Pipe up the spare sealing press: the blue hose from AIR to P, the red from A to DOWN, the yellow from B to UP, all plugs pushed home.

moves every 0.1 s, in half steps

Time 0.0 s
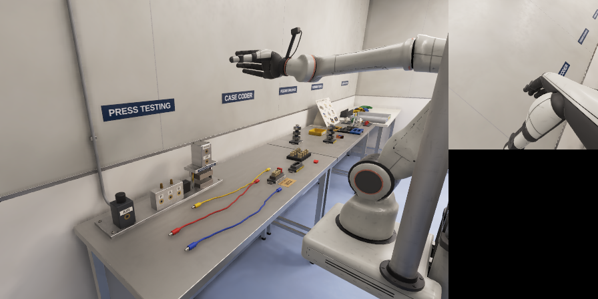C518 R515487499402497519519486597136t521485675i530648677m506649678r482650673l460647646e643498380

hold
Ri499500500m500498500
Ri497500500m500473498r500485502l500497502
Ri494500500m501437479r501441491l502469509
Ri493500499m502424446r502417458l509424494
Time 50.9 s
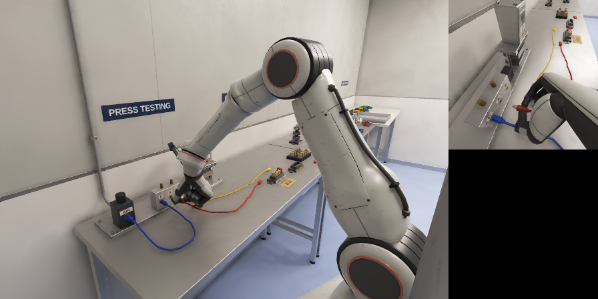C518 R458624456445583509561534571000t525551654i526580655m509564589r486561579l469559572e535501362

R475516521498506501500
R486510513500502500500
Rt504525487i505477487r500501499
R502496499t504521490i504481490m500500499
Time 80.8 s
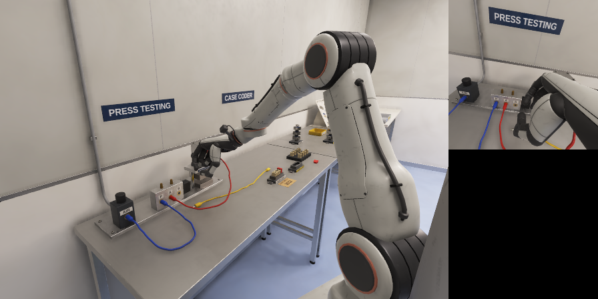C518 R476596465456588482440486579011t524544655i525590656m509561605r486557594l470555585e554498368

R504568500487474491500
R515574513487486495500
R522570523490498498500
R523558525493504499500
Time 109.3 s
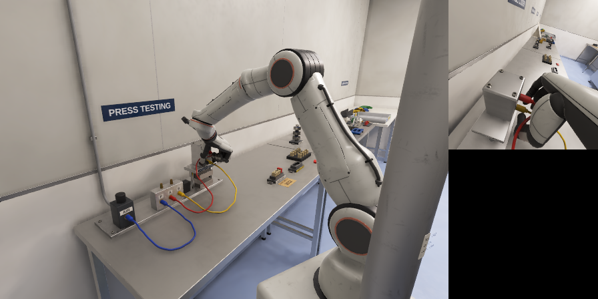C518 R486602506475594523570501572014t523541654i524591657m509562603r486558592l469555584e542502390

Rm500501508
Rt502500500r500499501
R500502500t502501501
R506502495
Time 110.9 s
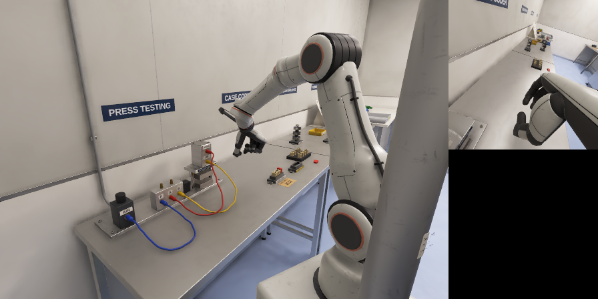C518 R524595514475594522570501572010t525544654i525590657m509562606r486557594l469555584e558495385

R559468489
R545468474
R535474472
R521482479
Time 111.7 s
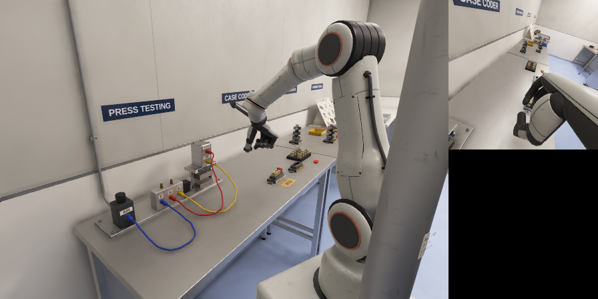C518 R535588510476594523570500572010t525544654i525590657m509562605r486557594l469556584e564491377

hold
hold
hold
hold
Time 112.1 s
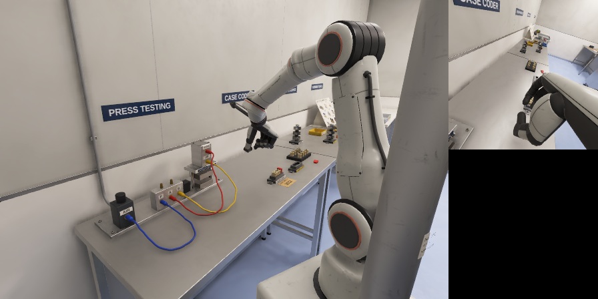C518 R535588510476594523570500572010t525544654i525590657m509562605r486557594l469556584e564491377

R501498497
hold
hold
hold
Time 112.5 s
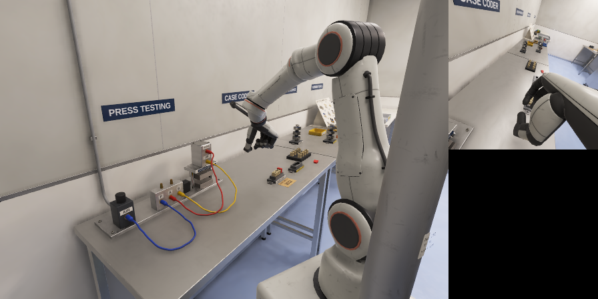C518 R535588510476594523570500572010t525544654i525590657m509562605r486557594l469556584e564491377

done
